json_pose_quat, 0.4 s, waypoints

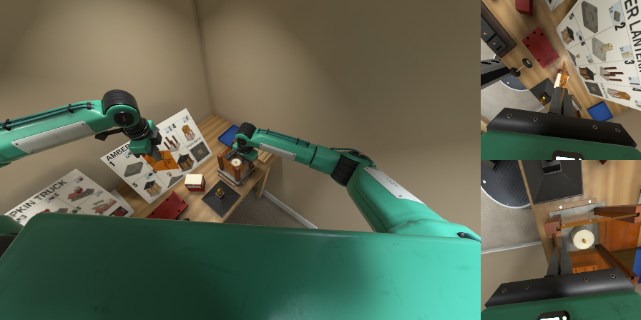R 542 9 130, -1 0 -100, 58 81 -1, 2. L 432 321 327, 0 0 -100, 98 17 0, 2. Base. Camera 125 6 802, 54 3 -84, 6 -100 0
{"right": {"position": [0.542, 0.009, 0.130], "rotation": [0.003, -0.306, -0.952, 0.003], "gripper": 0.002}, "left": {"position": [0.432, 0.321, 0.327], "rotation": [0.001, -0.643, -0.766, -0.002], "gripper": 0.002}, "base": [0.000, 0.000, 0.000]}

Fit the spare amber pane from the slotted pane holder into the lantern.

{"right": {"position": [0.542, 0.009, 0.129], "rotation": [0.003, -0.306, -0.952, 0.004], "gripper": 0.022}, "left": {"gripper": 0.000}}
